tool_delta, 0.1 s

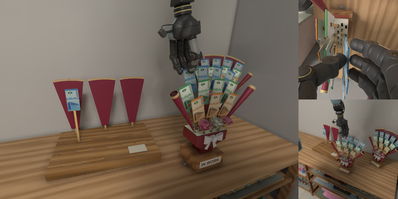R 150 84 620, 22 98 5, -39 4 92, 4, tips 0 -15 175, 30 11 178, 0 12 178, -30 10 178. Base. Camera 490, 1 33 94, 100 -3 0

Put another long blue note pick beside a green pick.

R504504466499501500516t500492500i500509500m500507500r500510500 B500500500
